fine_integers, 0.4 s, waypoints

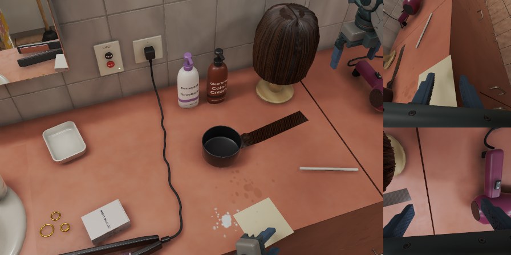R 725 -240 169, 0 0 -100, 0 -100 0, 110. L 357 163 17, 46 -76 -45, -69 0 -72, 41. Camera 43 469 947, 59 -20 -78, -32 -95 0
72456,-23972,16901,31403,-4,-13,11000,35662,16297,1667,14661,-21919,16222,4053

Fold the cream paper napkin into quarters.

72467,-23989,16882,31404,-11,-8,11000,35465,15853,1604,16705,-21218,16755,2553
